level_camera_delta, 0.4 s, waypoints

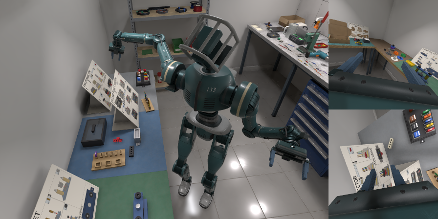R -410 690 1449, -30 91 27, 95 31 1, 42. L 468 719 443, -49 7 -87, -87 -5 48, 110. Base. Camera 1029, -3 65 76, 100 4 0

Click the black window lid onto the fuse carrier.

R501500500500500500500 L500500500 B505520634
